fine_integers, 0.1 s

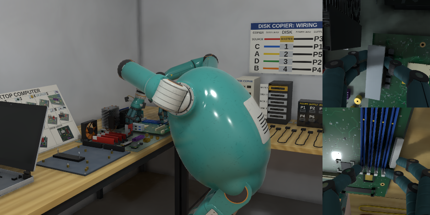R 365 -372 35, -10 2 -99, 8 -100 -3, 50, tips 0 -36 145, 12 42 146, -12 20 146. L 471 -188 44, 26 15 -95, -6 -98 -17, 22, tips 0 20 145, 12 -19 147, -12 -19 146. Base. Camera -416 1470 500, 39 -90 -19, -92 -40 -1
36507,-37227,3510,-31055,-1325,1617,4989,0,-3569,14488,1152,4225,14632,-1151,2036,14626,47089,-18754,4355,-29563,1228,-3858,2177,0,1966,14474,1151,-1936,14652,-1152,-1906,14642,0,0,0

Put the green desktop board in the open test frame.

36408,-37230,3812,-31040,-1383,1622,3489,0,-307,13418,1151,1442,14144,-1151,-459,13634,47090,-18751,4643,-29550,1235,-3867,718,0,-943,12934,1151,482,13579,-1151,507,13567,-3,4,0
